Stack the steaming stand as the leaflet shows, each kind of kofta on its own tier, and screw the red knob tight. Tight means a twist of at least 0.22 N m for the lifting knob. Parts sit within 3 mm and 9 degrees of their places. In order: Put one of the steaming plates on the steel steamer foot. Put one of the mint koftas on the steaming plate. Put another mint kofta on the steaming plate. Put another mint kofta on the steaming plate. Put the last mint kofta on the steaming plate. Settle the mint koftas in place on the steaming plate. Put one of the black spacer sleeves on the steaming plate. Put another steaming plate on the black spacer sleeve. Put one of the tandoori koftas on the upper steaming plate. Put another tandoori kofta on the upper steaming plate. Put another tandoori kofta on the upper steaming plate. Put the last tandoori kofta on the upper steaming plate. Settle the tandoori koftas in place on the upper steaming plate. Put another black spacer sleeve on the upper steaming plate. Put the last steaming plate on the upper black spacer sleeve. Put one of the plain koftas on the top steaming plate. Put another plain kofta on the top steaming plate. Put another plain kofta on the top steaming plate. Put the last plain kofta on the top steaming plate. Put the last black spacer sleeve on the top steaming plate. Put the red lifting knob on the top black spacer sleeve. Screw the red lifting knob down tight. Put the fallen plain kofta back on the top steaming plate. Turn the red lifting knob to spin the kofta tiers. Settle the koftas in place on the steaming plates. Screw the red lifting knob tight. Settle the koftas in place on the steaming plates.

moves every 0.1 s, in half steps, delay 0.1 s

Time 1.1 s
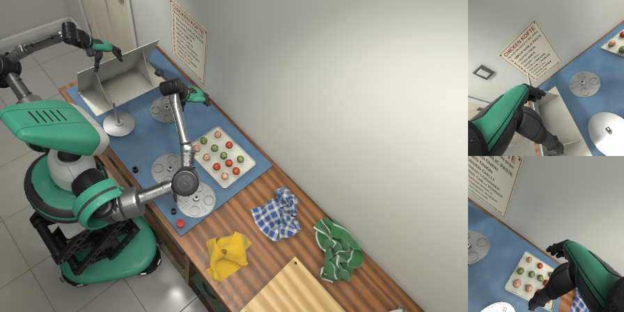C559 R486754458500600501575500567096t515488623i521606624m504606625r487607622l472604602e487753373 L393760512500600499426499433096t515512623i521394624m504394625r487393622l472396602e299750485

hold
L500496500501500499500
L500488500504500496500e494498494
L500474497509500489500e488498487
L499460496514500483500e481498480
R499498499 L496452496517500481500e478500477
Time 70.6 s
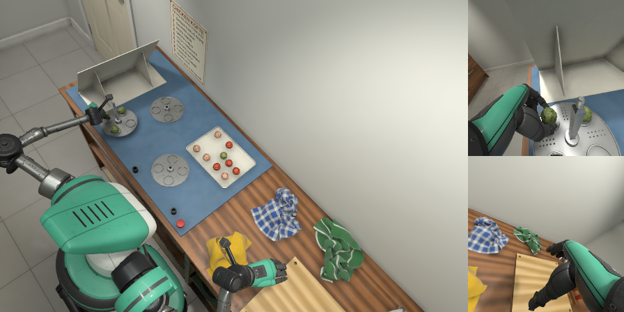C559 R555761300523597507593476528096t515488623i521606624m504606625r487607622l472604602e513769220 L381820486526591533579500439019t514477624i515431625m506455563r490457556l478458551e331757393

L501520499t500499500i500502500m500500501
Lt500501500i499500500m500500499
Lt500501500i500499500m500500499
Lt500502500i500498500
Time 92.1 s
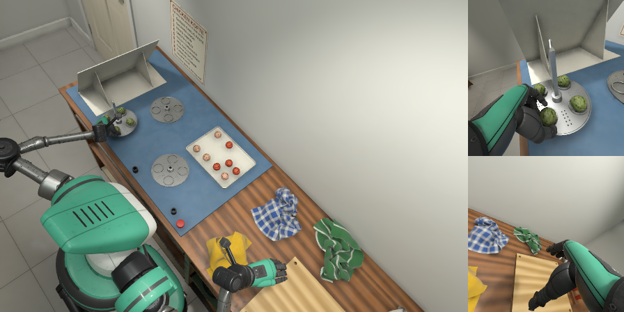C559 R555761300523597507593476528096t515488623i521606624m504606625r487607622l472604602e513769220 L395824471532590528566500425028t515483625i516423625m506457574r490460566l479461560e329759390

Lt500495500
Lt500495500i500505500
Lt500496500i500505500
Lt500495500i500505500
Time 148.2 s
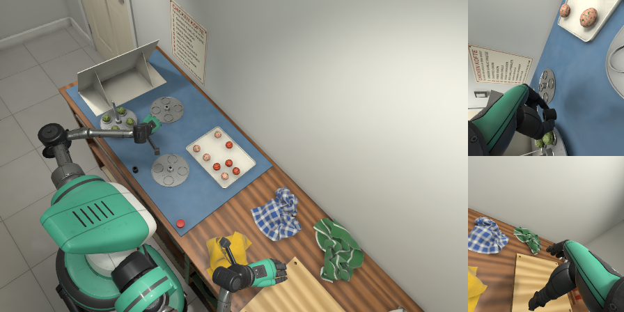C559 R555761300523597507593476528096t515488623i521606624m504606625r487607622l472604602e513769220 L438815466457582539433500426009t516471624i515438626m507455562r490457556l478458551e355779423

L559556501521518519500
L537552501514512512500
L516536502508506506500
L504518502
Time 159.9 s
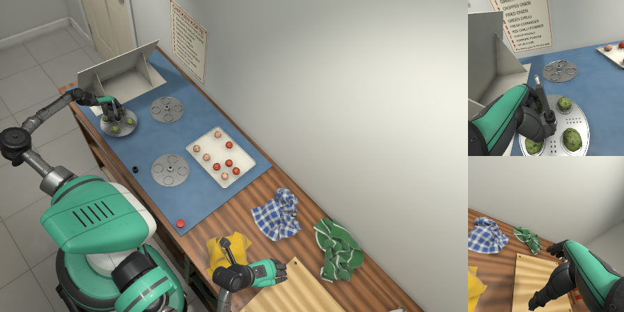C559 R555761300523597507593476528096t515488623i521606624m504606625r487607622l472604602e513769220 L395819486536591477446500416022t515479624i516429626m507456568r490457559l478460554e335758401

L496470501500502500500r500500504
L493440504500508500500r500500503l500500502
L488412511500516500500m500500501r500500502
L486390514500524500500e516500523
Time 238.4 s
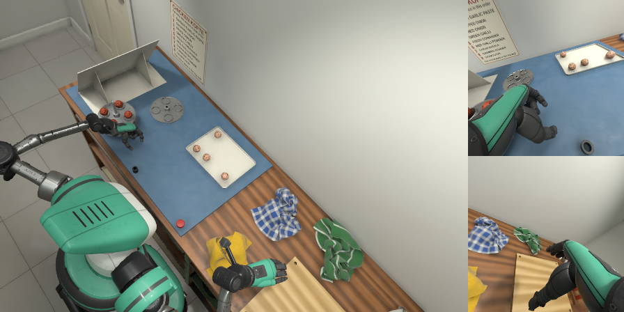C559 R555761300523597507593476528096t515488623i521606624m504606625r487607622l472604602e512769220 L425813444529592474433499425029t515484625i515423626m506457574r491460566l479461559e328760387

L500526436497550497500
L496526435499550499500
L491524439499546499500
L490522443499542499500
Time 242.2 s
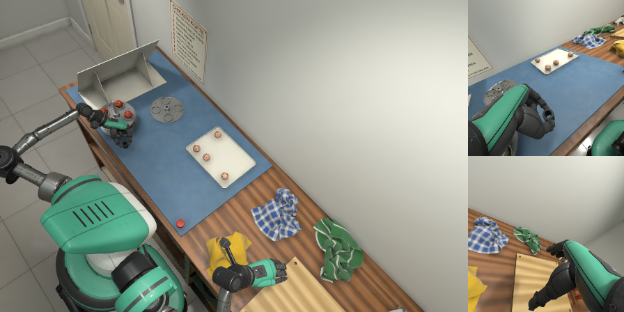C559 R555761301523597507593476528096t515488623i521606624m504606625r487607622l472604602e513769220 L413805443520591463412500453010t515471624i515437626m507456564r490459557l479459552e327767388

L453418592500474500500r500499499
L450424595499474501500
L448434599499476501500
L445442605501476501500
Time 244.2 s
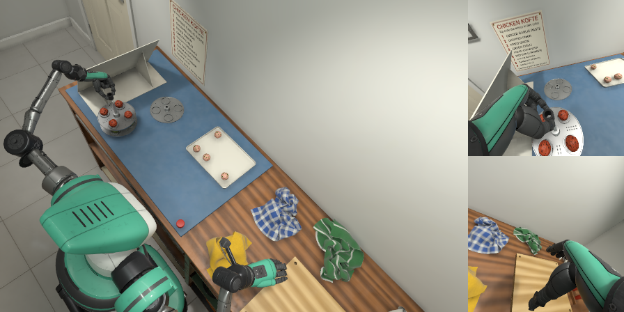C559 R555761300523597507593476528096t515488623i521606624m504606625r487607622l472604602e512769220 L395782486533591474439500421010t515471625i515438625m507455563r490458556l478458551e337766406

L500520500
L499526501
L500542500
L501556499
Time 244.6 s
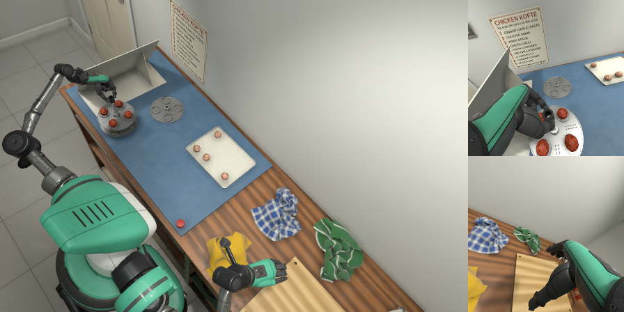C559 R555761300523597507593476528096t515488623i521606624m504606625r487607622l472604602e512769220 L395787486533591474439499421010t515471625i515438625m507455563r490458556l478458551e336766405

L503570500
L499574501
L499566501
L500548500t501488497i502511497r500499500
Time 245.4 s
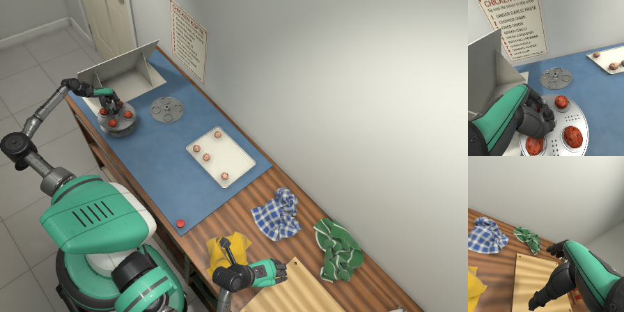C559 R555761300523597507593476528096t515488623i521606624m504606625r487607622l472604602e512769220 L395806486533591474438499421013t515473625i515436626m507455563r490458556l478458551e334767402

Lt500502500i500498500
Lt500505500i500494500m500500502r500500501l500501501
Lt500506500i500493500r500502503
Lt500504500m500502507r500501506l501502505
Lm500502508l500501504
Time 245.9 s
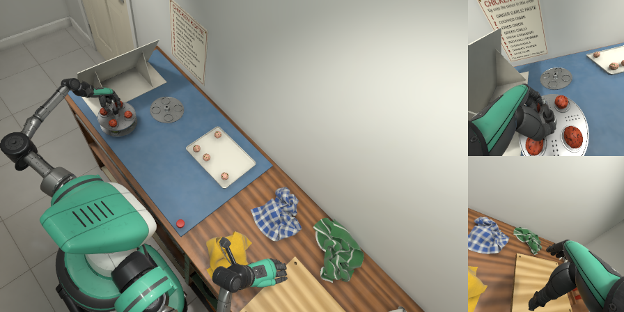C559 R555761300523597507593476528096t515488623i521606624m504606625r487607622l472604602e512769220 L395806486533591474438499421019t515477625i515430626m507455564r490459557l478459552e334767402

Lm500501507r500500503l501502504
L500488500m499499505r500500502l501502503
L499466499500498500500r500500502l501501503
L502438496500494500500r500500502
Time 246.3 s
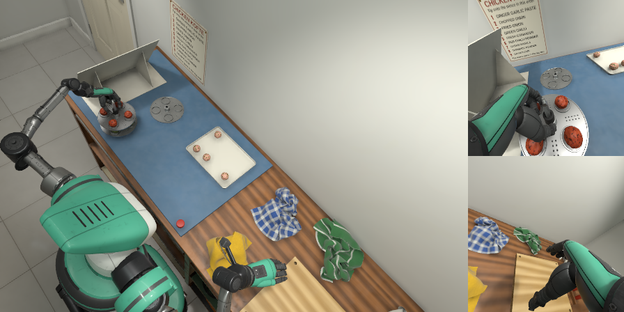C559 R555761300523597507593476528096t515488623i521606624m504606625r487607622l472604602e512769220 L395805486533591474438499421022t515479625i515428626m507457573r490460563l479461557e334767402

L504410493500490500500r500500502
L514404495500484500500r500500502l500499501
L527420502500480500500
L551456512500476500500t500505500i500496500
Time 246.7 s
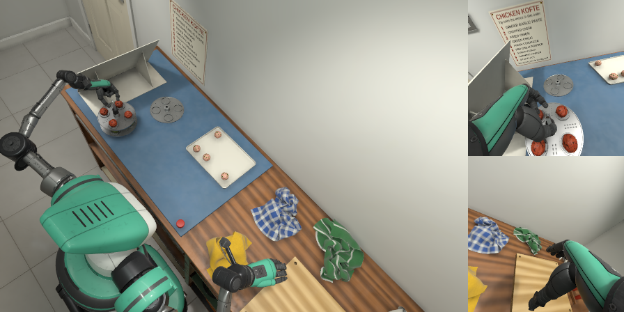C559 R555761300523597507593476528096t515488623i521606624m504606625r487607622l472604602e512769220 L396790486535591476444500417022t515479625i515427626m506456574r490460565l479461559e334765402

L574494526500476500500
L591530537500474500500
L602556546500474500500
L605572552501474499500
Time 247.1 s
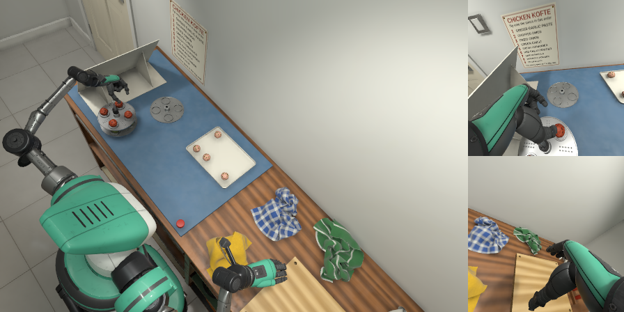C559 R555761300523597507593476528096t515488623i521606624m504606625r487607622l472604602e512769220 L409787490538591482459500409029t515483625i515424626m506456574r490460566l479461559e338764407

L605580552501474499500
L599584554501472499500
L598586556500470500500
L592586556500470500500
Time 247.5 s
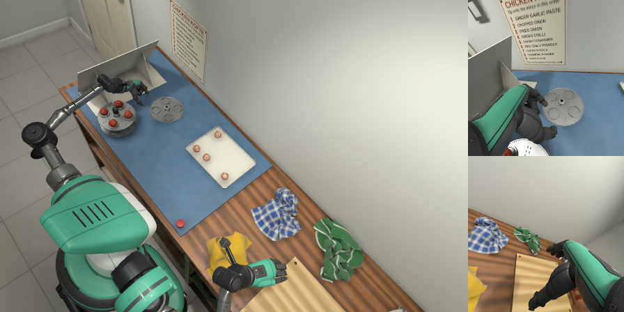C559 R555761300523597507593476528096t515488623i521606624m504606625r487607622l472604602e512769220 L430802501541591489476500403029t515484625i515423626m506456574r490460566l479461559e349770418

L587580550503476500500
L570568541503482500500e569534534
L550548529503488500500
L528526518
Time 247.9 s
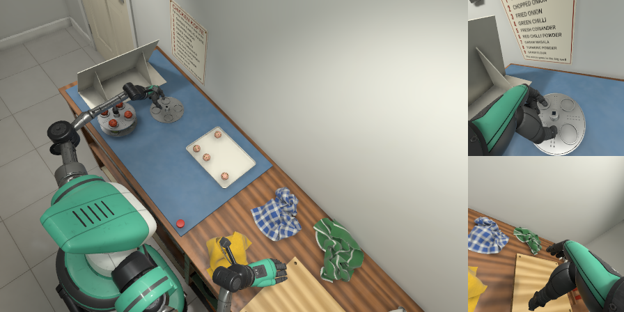C559 R556762301523597507593476528096t515488623i521606624m504606625r487607622l472604602e512769220 L447818511542591496492499400029t515484625i515423626m506456574r490460566l479461559e364780428

L510514507501498501500
hold
hold
hold
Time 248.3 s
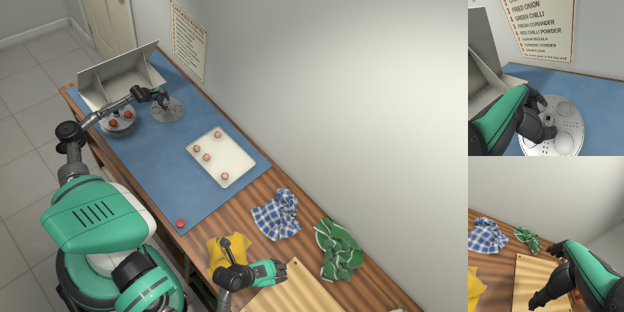C559 R555761300523597507593476528096t515488623i521606624m504606625r487607622l472604602e512769220 L451822513542591498494500400029t515484625i515423626m506456574r490460566l479461559e368781429

hold
L496504507
L491510514
L493526513
L497540506t500495500i500504500
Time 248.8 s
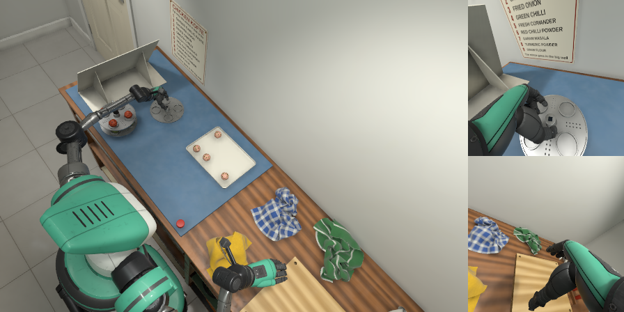C559 R555761300523597507593476528096t515488623i521606624m504606625r487607622l472604602e512769220 L450823515542591498494500400029t515484625i515423626m506456574r490460566l479461559e369781429

L500542500t500493500i500506500
L500530500t500493500
L500518500t500494500i500506500
L500508500t500495500i500506500
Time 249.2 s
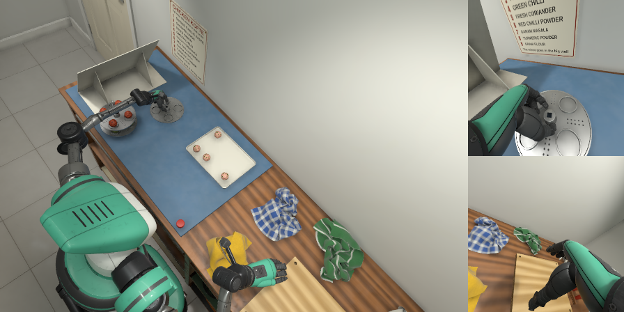C559 R555761300523597507593476528096t515488623i521606624m504606625r487607622l472604602e512769220 L450830515542591498494500400020t515477625i516428626m506456574r490460566l479461559e369783429

Lt500495500i500506500
Lt500500499i500506500
Li500507500
Lt500494498i500506498
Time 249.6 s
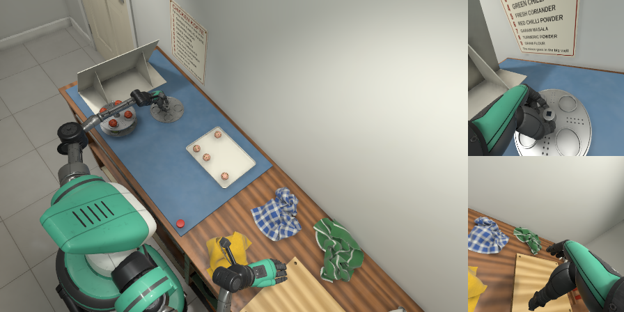C559 R555761300523597507593476528096t515488623i521606624m504606625r487607622l472604602e512769220 L450831515542591498494500400015t515475625i516434626m506456574r490460566l479461559e369784429

Lt501485497i501511496m500500497r500500498l500500498
Lt502478495i502516494r500500497
Lt502478494i503517494l501500497
Lt502480494m500500497r500500497
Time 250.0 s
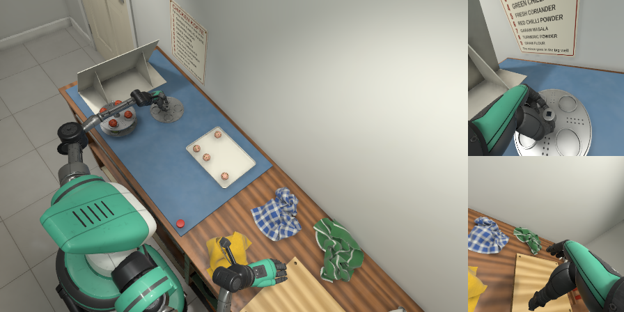C559 R555761300523597507593476528096t515488623i521606624m504606625r487607622l472604602e512769220 L450831515542591498494500400012t515473624i515436625m506456572r490460564l479461557e369784429

Lt501483495i502515495m500500497r500500497l501499498
L499488499t500491498i500508498m500500497l500500498
L496466498i501508498m500500497r500500497l500500498
L483436491499502499500m500500497l500500498
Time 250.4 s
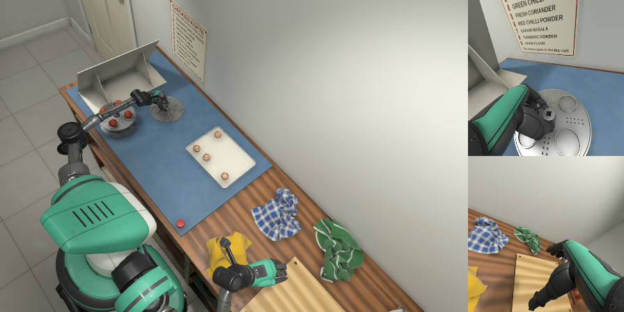C559 R555761301523597507593476528096t515488623i521606624m504606625r487607622l472604602e512769220 L450830515542591498494500400012t515473624i515435626m506456569r490460561l479460555e369783429

L465408481499506499500t501491498m500500497r500499497l500499498
L443394469500510500500t501489498i501511497m500500497l500499498
L424390459500514500500t502487497i502513496m500500497
L418388454500514500500t502485496i502514495m500499498r499499498l500499499
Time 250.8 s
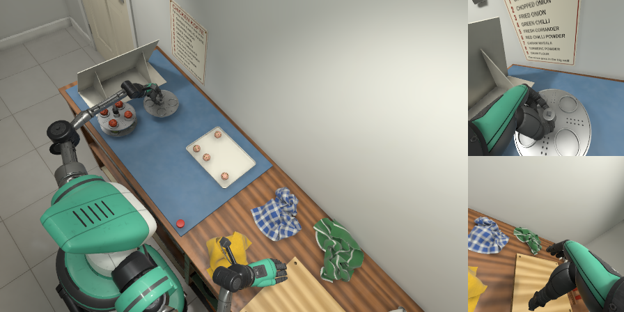C559 R556761301523597507593476528096t515488623i521606624m504606625r487607622l472604602e512769220 L442813511542591496490500401012t514473624i515435626m506456565r491459558l479459552e362778427

L420384457500516500500t502484496i502516495l500499499
L424384459500516500500t502482494i502518494
L426386460500516500500t503481494i503518494r500498499
L418406454500516500500
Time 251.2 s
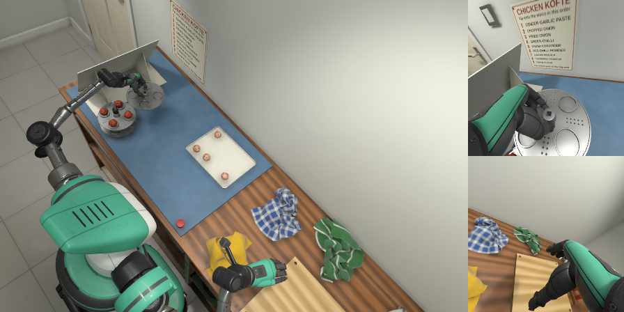C559 R555761300523597507593476528096t515488623i521606624m504606625r487607622l472604602e512769220 L426790503541591492480501402012t514472624i515435625m506455563r490458556l478458551e350770419

L403438448499516499500e446480447
L394472444497514500500
L391496444497514500500
L406508451500512500500
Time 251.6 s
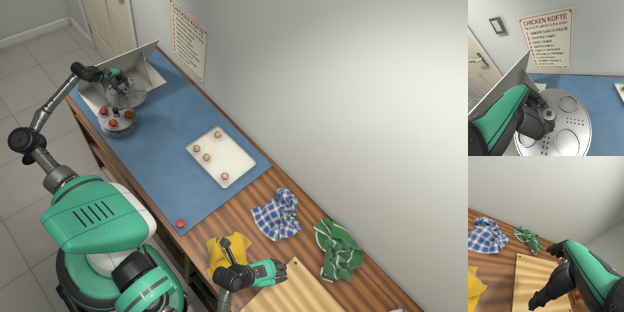C559 R555761300523597507593476528096t515488623i521606624m504606625r487607622l472604602e513769220 L407779492540591488471500404012t515472624i516435625m506455563r490457556l478458551e340766409

L433512465500508500500
L461508479
L483504491
hold
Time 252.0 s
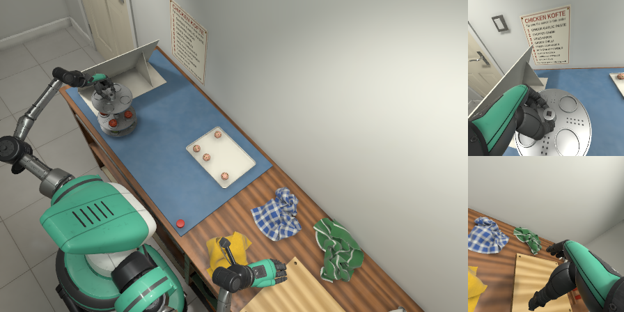C559 R555761300523597507593476528096t515488623i521606624m504606625r487607622l472604602e513769220 L395781486540591487467501406012t515472624i516435625m506455563r490457556l478458551e332764398

L500500500500502500500
hold
hold
hold
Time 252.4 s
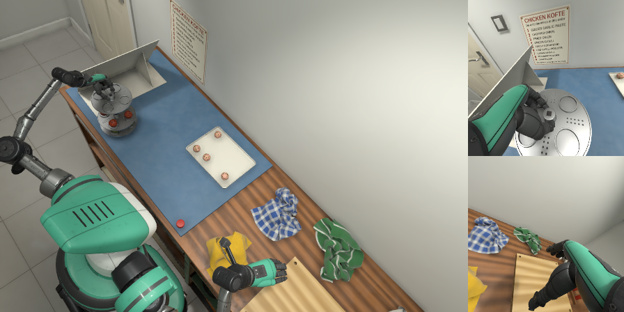C559 R555761301523597507593476528096t515488623i521606624m504606625r487607622l472604602e513769220 L395781486540591486466501406012t515472624i516435625m506455563r490457556l478458551e332764397

L500500500
L499502499500496500500
L499506499499494499500
L497506497499494499500
L499506499500496500500
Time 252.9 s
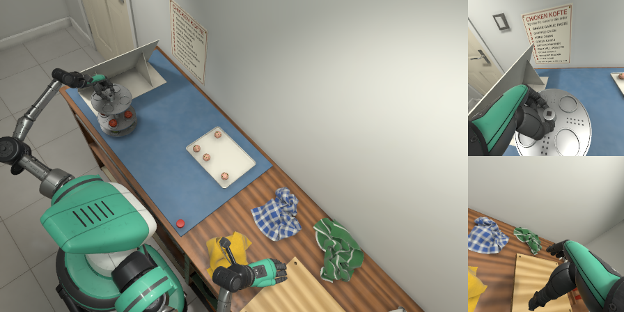C559 R555761300523597507593476528096t515488623i521606624m504606625r487607622l472604602e513769220 L394782486541590487468500405012t515472624i516435625m506455563r490457556l478458551e331764396

L499506499
L500508500500498500500
L500510500
L500510500
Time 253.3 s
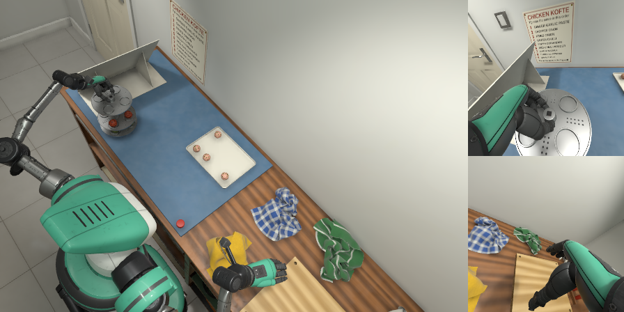C559 R555761300523597507593476528096t515488623i521606624m504606625r487607622l472604602e513769220 L394784486541590487470500405012t515472624i516435625m506455563r490457556l478458551e331763395

L500510500
L500508500
L501508499
L501508499
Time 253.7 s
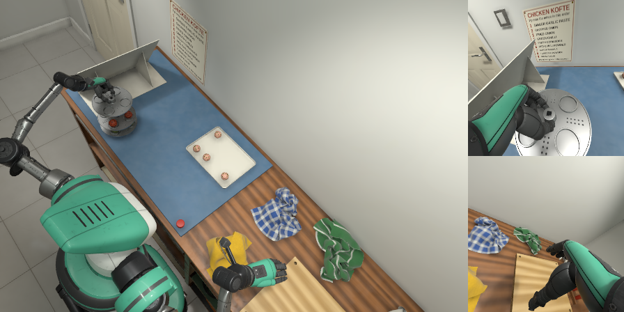C559 R555761300523597507593476528096t515488623i521606624m504606625r487607622l472604602e513769220 L394786486541590487470500405012t515472624i516435625m506455563r490457556l478458551e331764395

L500510500
L497510500
L499508499499500501500
L500508500
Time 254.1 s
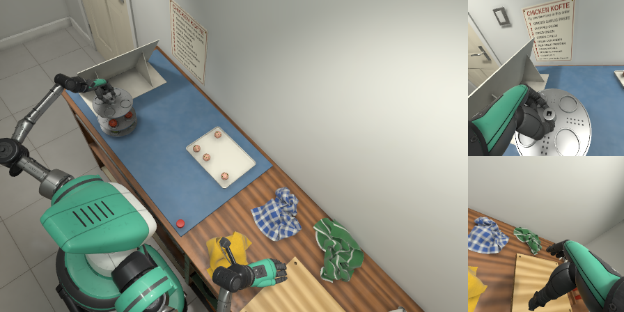C559 R555761301523597507593476528096t515488623i521606624m504606625r487607622l472604602e513769220 L394789486541590487470500405012t515472624i516435625m506455563r490457556l478458551e330764395

L500510500
L499508499
hold
hold
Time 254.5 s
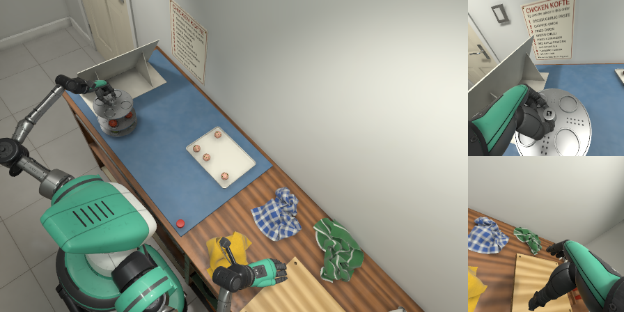C559 R555761301523597507593476528096t515488623i521606624m504606625r487607622l472604602e513769220 L394790486540591487470499405012t515472624i516435625m506455563r490457556l478458551e330764395

L500518500
L501538501
L501546501
L501540501t501486496i501514496
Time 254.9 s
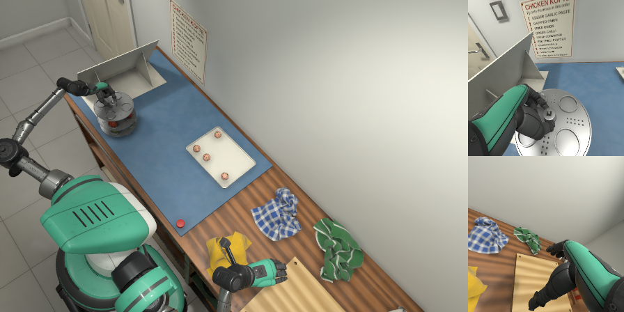C559 R555761300523597507593476528096t515488623i521606624m504606625r487607622l472604602e513769220 L394795486540591487470499405012t515472624i516435625m506455563r490457556l478458551e330764394

L500526500t500495499i500505499
Lt500501500i500499500
Li501499500
Lt501502500i501498500
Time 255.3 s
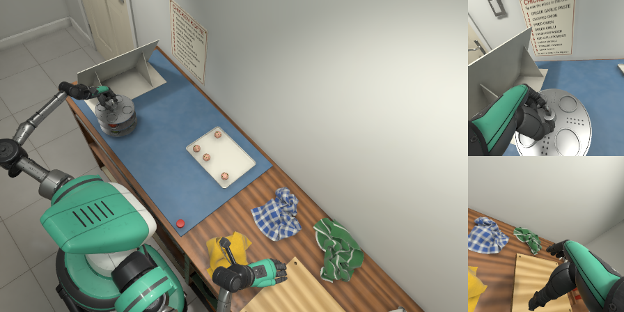C559 R555761300523597507593476528096t515488623i521606624m504606625r487607622l472604602e513769220 L394800486540591487470500405014t515474624i515434626m506455563r490457556l478458551e330764394

Lt500502500i500498500
Lt500505500i500495500m500501502r500501501l500501501
Lm500501505r500501502l501502503
L500500500m500502507r500502506l500502505
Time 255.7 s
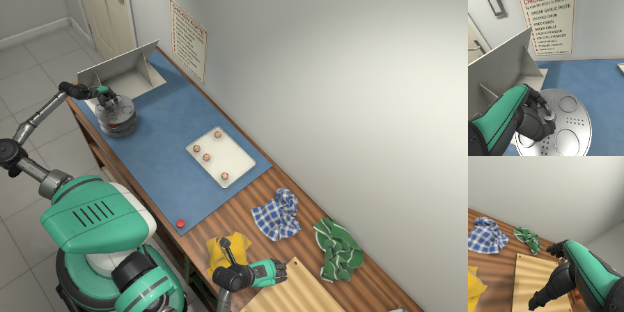C559 R555761300523597507593476528096t515488623i521606624m504606625r487607622l472604602e513769220 L394800486540591487470499405019t515477624i516430626m506455564r490457556l478459552e330764394

Lm500501507r500501504
Li499499500m500500506r500501507
L501490499r500501505l501500502
L504470499r500501503
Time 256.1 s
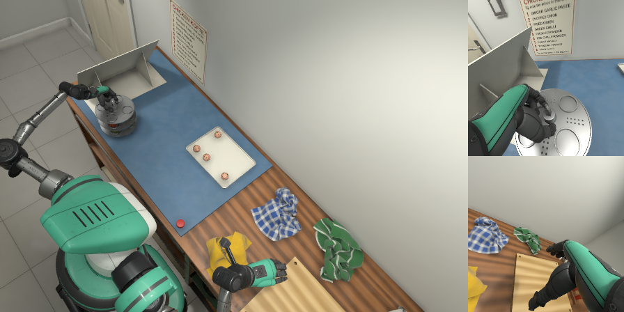C559 R555761300523597507593476528096t515488623i521606624m504606625r487607622l472604602e513769220 L394800486540591487470499405022t515479624i515427626m506457573r490459563l478461556e330764394

L516454496m500500501r500500502l501500502
L534446495r500500501l500500502
L564460494500498500500
L595482492500494500500
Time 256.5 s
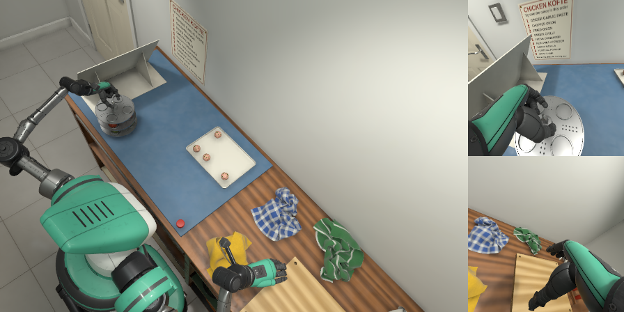C559 R555761300523597507593476528096t515488623i521606624m504606625r487607622l472604602e513769220 L399791485540591487470500405022t515479624i515427626m506457574r490460566l479461559e331763395

L618506490500490500500t500506500i500495500l500500501
L626522490500488500500t500508500i500493500
L629530490500488500500
L630534491501488499500
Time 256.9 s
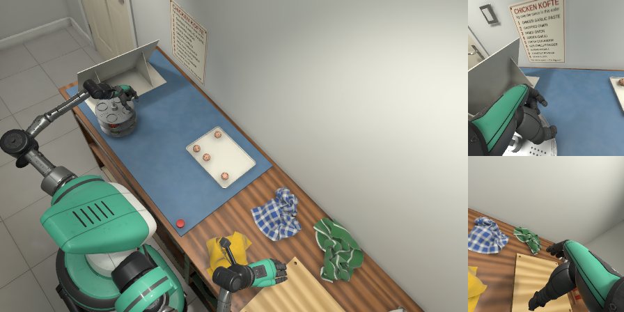C559 R555761300523597507593476528096t515488623i521606624m504606625r487607622l472604602e513769220 L422793484541591490477499403031t515485624i515422626m506457574r490460566l478461560e336763404

L629536490501486499500
L629538490501486499500
L629538487500486500500
L629538487500486500500
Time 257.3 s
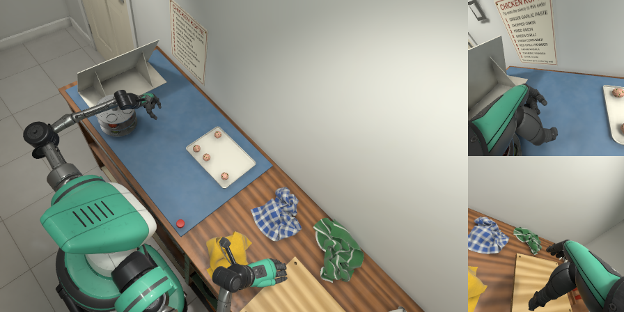C559 R555761300523597507593476528096t515488623i521606624m504606625r487607622l472604602e513769220 L448801482542591494485500401033t515487624i515420626m506457574r490460566l478461560e348769418

L629536487501488499500e605548557
L629538487501490499500e608544546
L628536486503490500500
L628538486500490500500
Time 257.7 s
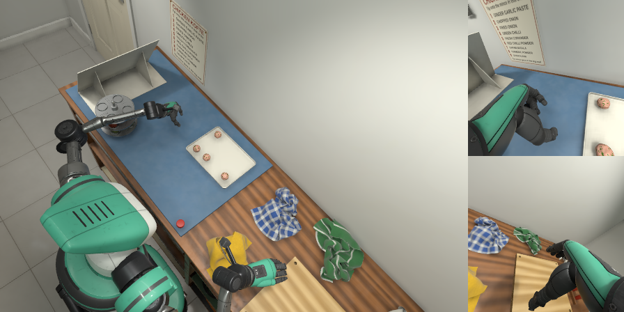C559 R555761301523597507593476528096t515488623i521606624m504606625r487607622l472604602e513769220 L475808480542591497493500400034t515487624i515420626m506457574r490460566l478461560e369780430

L629534487500490500500
L629534487500492500500
L625532488503492500500
L613528491503492500500e615508487
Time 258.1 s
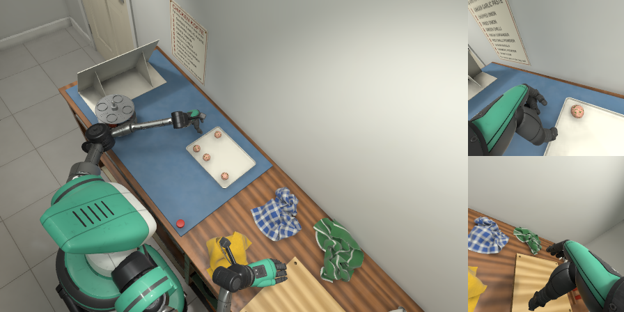C559 R555761300523597507593476528096t515488623i521606624m504606625r487607622l472604602e513769220 L501816477542591499499499400034t515487624i515420626m506457574r490460566l478461560e394788433

L593522493e594500485
L565514499501496499500
L535510499
L513502502
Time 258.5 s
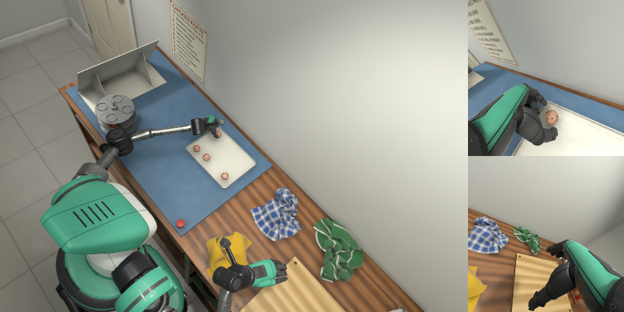C559 R556762300523597507593476528096t515488623i521606624m504606625r487607622l472604602e513769220 L518820475542591501503500400034t515487624i515420626m506457574r490460566l478461560e414789431

L501500501
L499500501500500500500
hold
hold
L498504510
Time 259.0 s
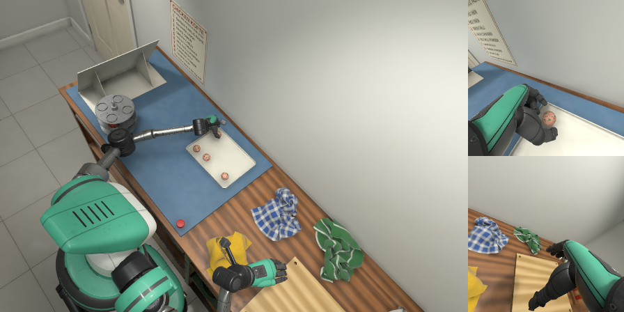C559 R555761300523597507593476528096t515488623i521606624m504606625r487607622l472604602e513769220 L519820476542591502503500400034t515487624i515420626m506457574r490460566l478461560e416789430

L495510518
L495526515499500501500
L498540507t500496500i500503500
L501542501t500494500i500505500
